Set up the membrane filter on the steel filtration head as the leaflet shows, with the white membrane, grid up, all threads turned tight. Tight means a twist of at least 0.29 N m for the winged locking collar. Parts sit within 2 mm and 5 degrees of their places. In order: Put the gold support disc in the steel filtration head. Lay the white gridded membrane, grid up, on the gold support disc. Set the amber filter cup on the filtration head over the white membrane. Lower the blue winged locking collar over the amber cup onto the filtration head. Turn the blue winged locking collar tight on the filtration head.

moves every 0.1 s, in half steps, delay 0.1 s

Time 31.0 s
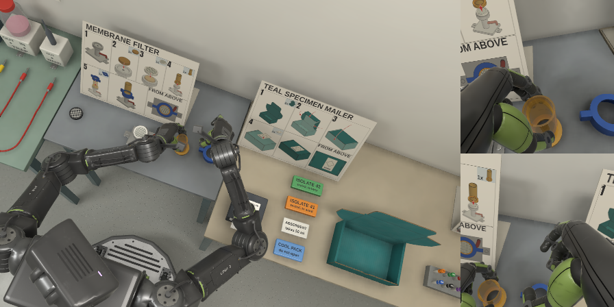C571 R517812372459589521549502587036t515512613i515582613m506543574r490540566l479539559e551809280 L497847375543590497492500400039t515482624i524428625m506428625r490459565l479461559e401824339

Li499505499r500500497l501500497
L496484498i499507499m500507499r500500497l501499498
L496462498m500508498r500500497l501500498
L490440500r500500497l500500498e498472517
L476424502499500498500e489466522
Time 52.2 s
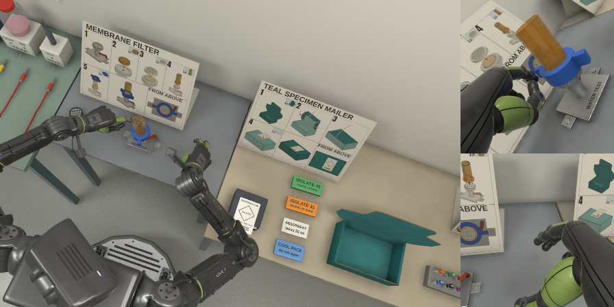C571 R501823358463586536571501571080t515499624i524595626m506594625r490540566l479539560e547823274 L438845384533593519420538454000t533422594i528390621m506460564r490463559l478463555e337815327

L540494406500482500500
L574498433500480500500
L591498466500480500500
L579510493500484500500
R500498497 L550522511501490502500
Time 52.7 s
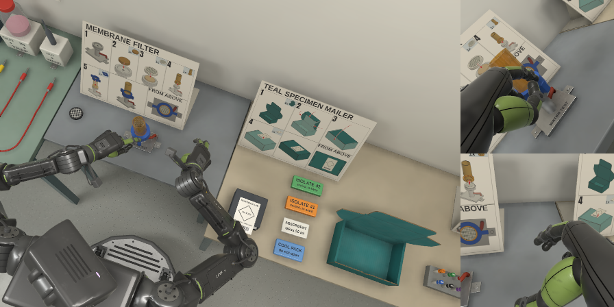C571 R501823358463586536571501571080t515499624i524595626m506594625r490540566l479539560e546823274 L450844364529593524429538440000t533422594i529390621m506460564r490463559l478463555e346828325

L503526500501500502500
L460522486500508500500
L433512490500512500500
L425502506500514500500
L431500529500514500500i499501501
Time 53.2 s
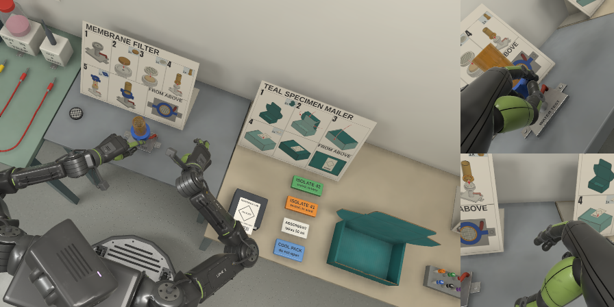C571 R501823357463586536571500571080t515499624i524595626m506594625r490540566l479539560e547823274 L446849364529593524428537442000t533422594i530389621m506460564r490463559l478463555e339826321

L442500549499514498500
L461498567500514500500i498501501
L483498575500514500500
L509496575500512500500
L528496567500512500500i498499500e542488546
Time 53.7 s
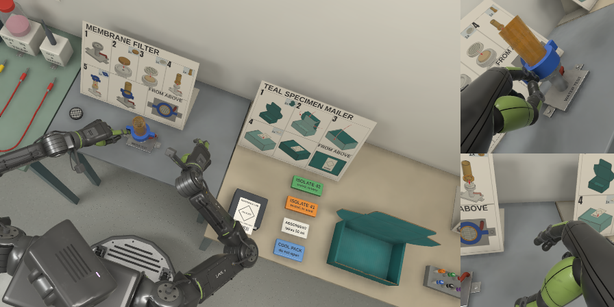C571 R501823358463586536571500571080t515499624i524595626m506594625r490540566l479539560e547823274 L436850378532593520421537451000t533422594i529392622m506460564r490463559l478463555e333815324

L539496546500512500500i498498499
L537496527500508500500i499498499
L523498510500504500500
L508498501i500497499
Li501497499
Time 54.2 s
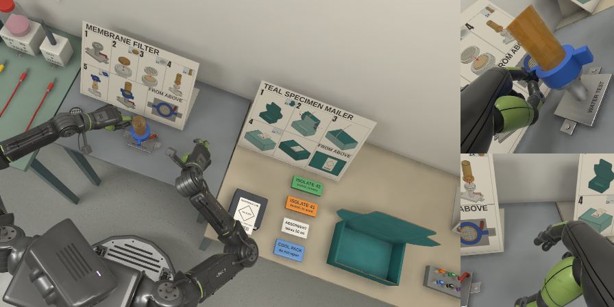C571 R501823358463586536571501571080t515499624i524595626m506594625r490540566l479539560e547823274 L444850389533593517417537458000t533422594i527392622m506460564r490463559l478463555e343814332

hold
L498496497
L484486490502496499500
L467476475502492499500i501498499
L461472444500486500500i501501500
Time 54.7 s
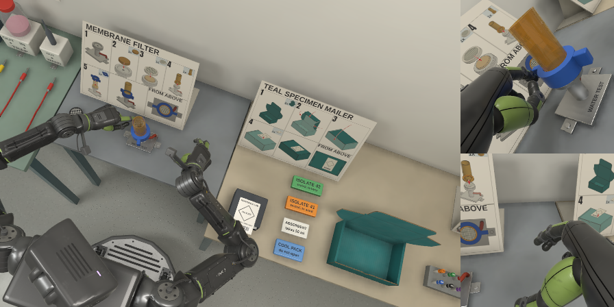C571 R501824358463586536571501571080t515499624i524595626m506594625r490540566l479539560e547823274 L442848388533593518418538457000t533422594i528389621m506460564r490463559l478463555e342813332

L471474413500482500500
L504484399500482500500
L540492406498482501500
L574496436500480500500
L591498466500480500500
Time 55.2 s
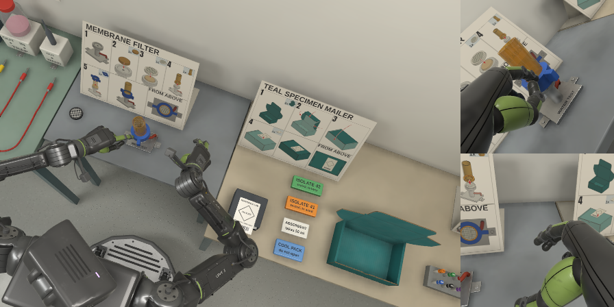C571 R501823357463586536571500571080t515499624i524595626m506594625r490540566l479539560e547823274 L442844366530593523426538444000t533422594i529390621m506460564r490463559l478463555e334817324

L580510495500484500500
L550522511500490500500
L501526502500500500500
L460522486502508499500
L433512490502512499500
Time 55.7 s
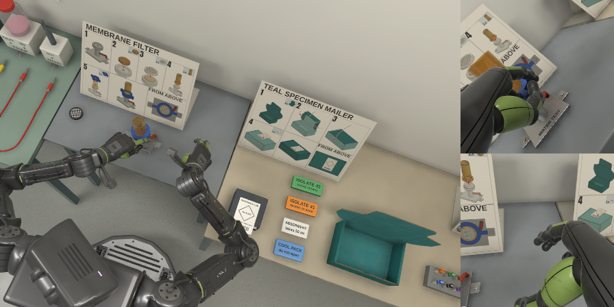C571 R502824358463586536571501571080t515499624i524595626m506594625r490540566l479539560e547823274 L454848365528593525431537438000t533422594i529390621m506460564r490463559l478463555e351830327

L427504505500514500500
L431502529498514501500i499501501
L442500549500514500500
L461498567500514500500
L482498576500514500500
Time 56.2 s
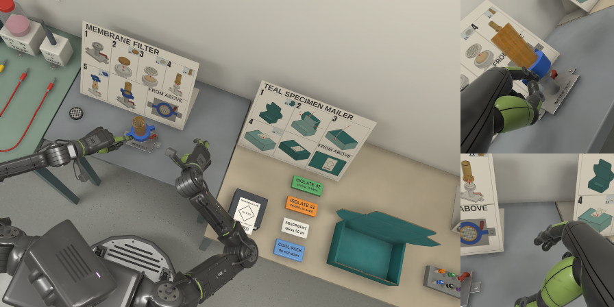C571 R501823357463586536571500571080t515499624i524595626m506594625r490540566l479539560e547823274 L437850371531593522424538448000t533422594i530390622m506460564r490463559l478463555e333817322

L506498575500512500500i498499499
L530496566500512500500
L539496546500512500500e544494542
L534494527500508500500
L505484503500500500500
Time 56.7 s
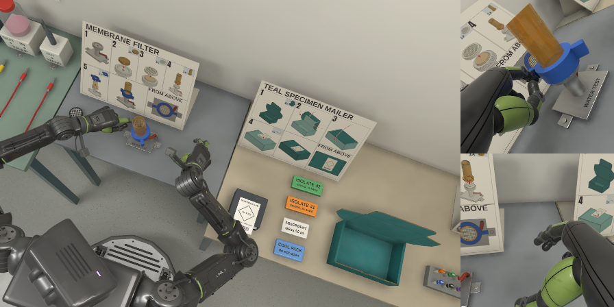C571 R501824358463586536571501571080t515499624i524595626m506594625r490540566l479539560e547823274 L442850388533593518418538457000t533422594i528392622m506460564r490463559l478463555e340811331

L475474482500494500500
L461472444500488500500
L470476411500484500500i501500500
L504484399500482500500
L542492405500480500500
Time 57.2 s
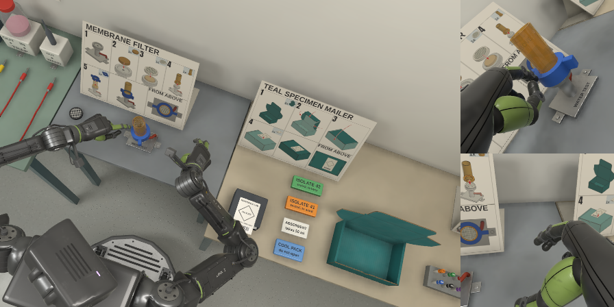C571 R501823357463586536571500571080t515499624i524595626m506594625r490540566l479539560e547823274 L436844376531593521422538450000t533422594i528390621m506460564r490463559l478463555e333809326

L576498434500480500500
L591500466500480500500
L579510496500484500500
L550522511500490500500
L503526500503500500500
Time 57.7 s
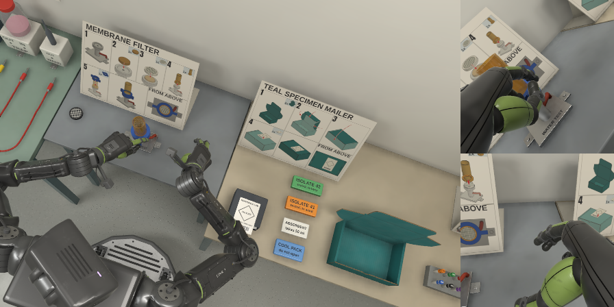C571 R502824358463586536571501571080t515499624i524595626m506594625r490540566l479539560e547823274 L456847366528593525432537437000t533422594i529390621m506460564r490463559l478463555e351827329

L459522484502508499500
L433512490500512500500
L425504506500514500500
L433502528500514500500
L442500549500514500500
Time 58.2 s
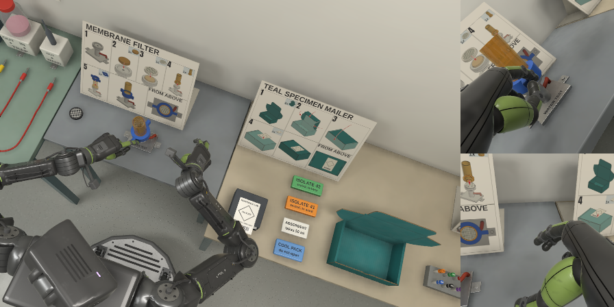C571 R501823357463586536571500571080t515499624i524595626m506594625r490540566l479539560e547823274 L443850365530593523427538444000t533422594i530389621m506460564r490463559l478463555e338821324

L461498567500514500500i498501501
L483496575500514500500
L507496573500512500500
L528496567500512500500
L537496547500510500500i499498500e544490542
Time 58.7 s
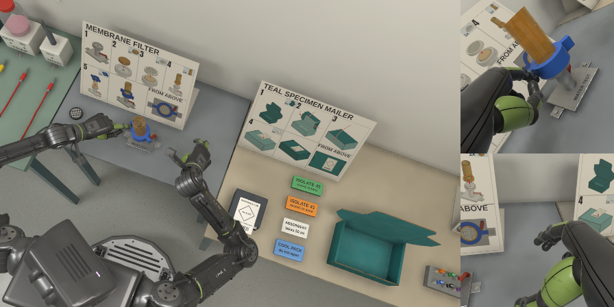C571 R501824358463586536571500571080t515499624i524595626m506594625r490540566l479539560e547823274 L439851385533593519419538454000t533422594i529392622m506460564r490463559l478463555e337809330

L534494527500508500500i499498499e537496530
L505484503500502500500e505494506
L475476482500494500500i500498499e475488484
L462472443500486500500
L470476411500484500500i501500500
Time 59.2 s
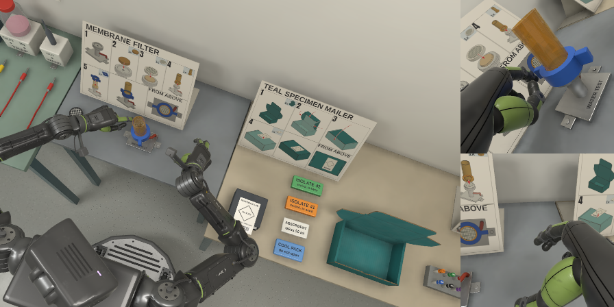C571 R501823358463586536571500571080t515499624i524595626m506594625r490540566l479539560e547823274 L438846384532593519420537453000t533422594i528390621m506460564r490463559l478463555e335806330

L504484399500482500500
L542492405500480500500
L576496434500480500500
L590498469500480500500
L579510496500484500500
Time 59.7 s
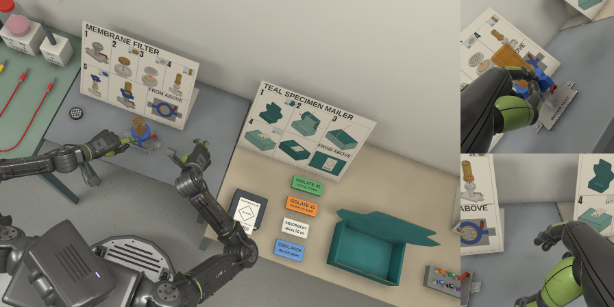C571 R501824358463586536571501571080t515499624i524595626m506594625r490540566l479539560e547823274 L450845364529593524430538440000t533422594i529390622m506460564r490463559l478463555e343820329

L550522508500490500500
L502526499500500500500
L459522487502508499500
L431514491502512499500
L425504506500514500500
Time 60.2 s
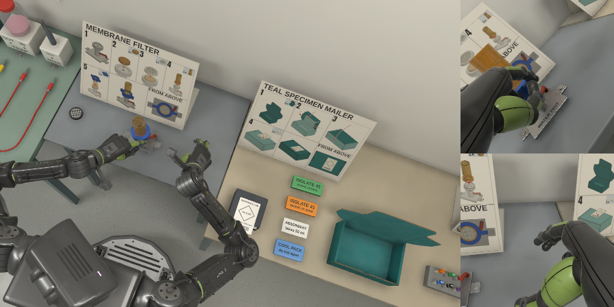C571 R501823357463586536571500571080t515499624i524595626m506594625r490540566l479539560e547823274 L448850364529592524429538440000t533422594i529389621m506460564r490463559l478463555e341822326

L431502529498516501500
L443500551500514500500
L463498556500510500500
L479496547500508500500
L491496527i498501500
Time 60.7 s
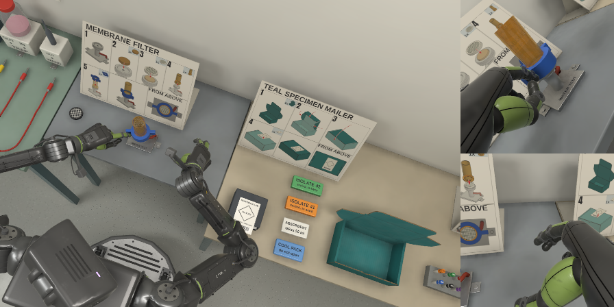C571 R501824358463586536571501571080t515499624i524595626m506594625r490540566l479539560e547823274 L436851374531593521423538449000t533422594i530390621m506460564r490463559l478463555e331810324

hold
L500498500
Li498499500
L500498500500500500500
L502498503
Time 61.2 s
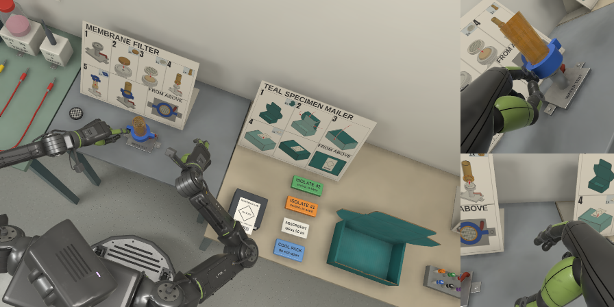C571 R501823358463586536571500571080t515499624i524595626m506594625r490540566l479539560e547823274 L435851376532593521422538450000t533422594i529392622m506460564r490463559l478463555e331808325

L503498507i498498499
L505498509500502500500
L503498510i499497499e506490511
L503498510
L502498512i499497499
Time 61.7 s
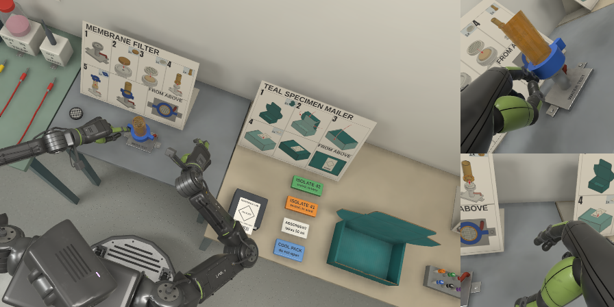C571 R501823358463586536571500571080t515499624i524595626m506594625r490540566l479539560e547823274 L436851378532592520422538451000t533422594i529392622m506460564r490463559l478463555e332807327

L504498512500502500500i498496499
L504498512i497495499
L504500512498500501500i497494498
L506500513i497493498
L507500515500500503500i496493498
